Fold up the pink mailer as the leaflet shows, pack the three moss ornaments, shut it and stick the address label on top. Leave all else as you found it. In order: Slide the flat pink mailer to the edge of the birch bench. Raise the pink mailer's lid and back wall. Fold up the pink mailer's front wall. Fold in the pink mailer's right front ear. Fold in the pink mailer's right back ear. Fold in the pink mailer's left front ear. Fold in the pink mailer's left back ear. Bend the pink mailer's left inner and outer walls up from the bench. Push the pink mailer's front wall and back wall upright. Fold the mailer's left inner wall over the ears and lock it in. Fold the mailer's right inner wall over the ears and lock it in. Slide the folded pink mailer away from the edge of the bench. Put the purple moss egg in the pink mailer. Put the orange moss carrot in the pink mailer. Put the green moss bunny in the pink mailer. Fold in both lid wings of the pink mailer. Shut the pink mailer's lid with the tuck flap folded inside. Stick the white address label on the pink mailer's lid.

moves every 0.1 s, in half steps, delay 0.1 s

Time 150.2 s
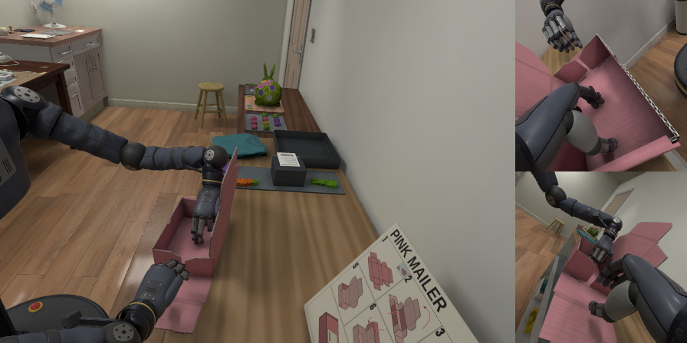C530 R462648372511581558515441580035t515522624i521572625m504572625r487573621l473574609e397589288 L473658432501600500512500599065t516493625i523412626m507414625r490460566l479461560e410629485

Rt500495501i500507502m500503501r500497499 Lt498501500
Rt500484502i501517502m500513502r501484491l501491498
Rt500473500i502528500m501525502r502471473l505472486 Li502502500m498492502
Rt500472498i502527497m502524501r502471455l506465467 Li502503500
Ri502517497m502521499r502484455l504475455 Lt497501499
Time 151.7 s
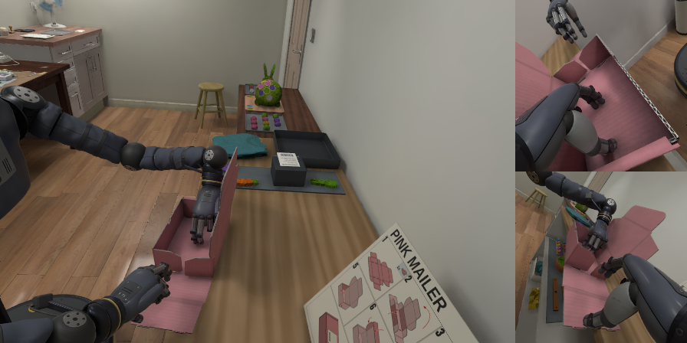C530 R455647364520589542539454579075t515502624i523592625m506591625r490540566l479539559e385583280 L473658431501600499512500599065t515493624i524413625m506415625r490460566l479461560e410629485

R488526471500518500500t500502500i500494500m500494500 Li499503500m499489502
R490542475510506495500t500507500i500499500 Li499503501m499489502
R495548482517494491500t500504500i500497500m500497500 Lt498500501m499489502
R503544490521488487500t500504500
R506538506521488487500i500499500m500498500 Lm499489502
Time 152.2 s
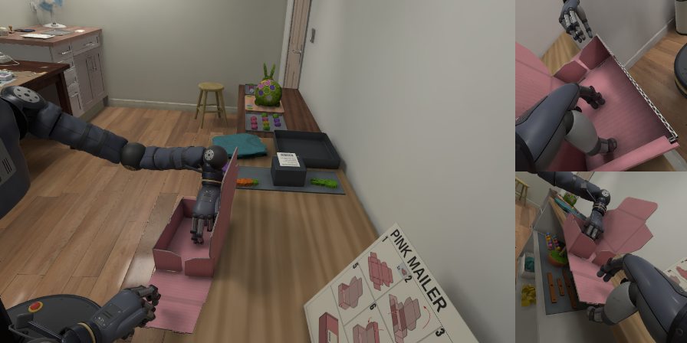C530 R452655357526585546544447573054t515513624i523582626m506582625r490540566l479539559e375590276 L473658432501600499512501599064t515493624i524414626m506413625r490460566l479461560e410629485

R507534518519488489500t500510499i500495499m500494499r500500498l500500499
R510520535513492493500t500501500i500499500m500499500r500500501l501500500 Lt500499500i499501500m500497501
R513500547t500508499i500495499m500496499r500500499l500500499 Lt500495500i499502500m500503500r500500497l500500498
R511468539498500502500t500496500i500501500m500502500r500500501l500500501 Li499501500
R509438523494500504500 Lt500495500m500503500r500500497l500500497
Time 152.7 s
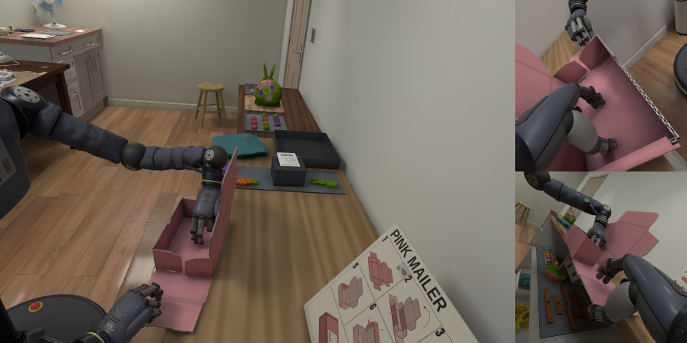C530 R453659366528577558535436569044t515518624i523577625m506577625r490540565l479539559e379599279 L473658431501600500512500599065t515493625i524415626m506413625r490460565l479461559e410629485

R507424520494500504500t500495501 Lr500500497
R508424525494500504500 Lr500500497l501500498
R510428535492500505500 Lm500503500r500500497l501499498
R513432547492500505500
R514440555492500505500
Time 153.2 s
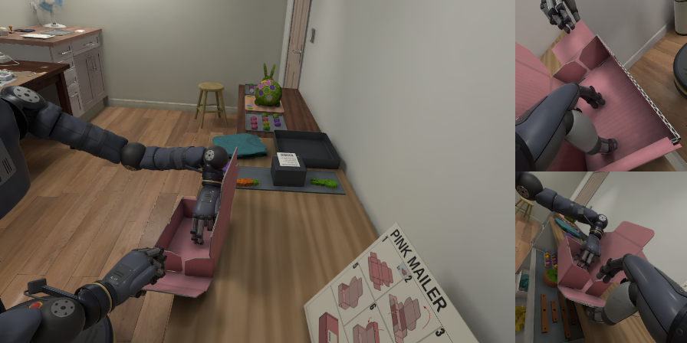C530 R454638373526581552536442573052t515512625i523579625m506579625r490540566l479539560e381588278 L473658431501600500512500599065t515493625i524415626m506413625r490460561l479460555e410629485

R514448561492500505500 Lt500494500r500499498l500500499
R515458569492500503500t501503499
R515468575492500503500
R517478579494500506500t501504499
R517488579494500506500
